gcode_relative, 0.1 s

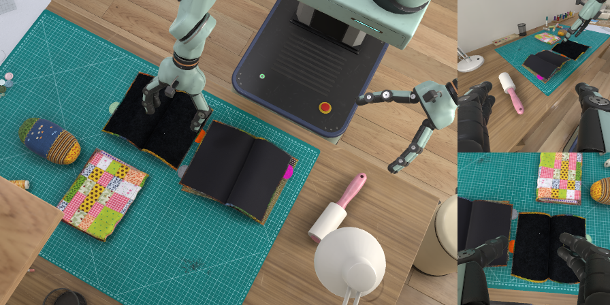R 678 -190 116, 39 1 -92, 3 -100 0, 97, tips 0 -61 177, 15 59 178, -15 59 178. L 506 281 195, 63 -53 -56, -65 -76 0, 152, tips 0 92 176, 15 -90 178, -15 -90 178. Camera 1104 143 1377, -30 -12 -95, -48 88 4

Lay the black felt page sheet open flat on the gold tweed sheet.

T1 G91 G1 X0.8 Y-1.5 Z-5.1 A-0.2 B0.0 C-0.2 S96.7
T1 M100 (thumb) 0.0 2.1 0.0
T1 M100 (index) 0.0 -1.8 0.0
T1 M100 (middle) 0.0 -2.2 0.1
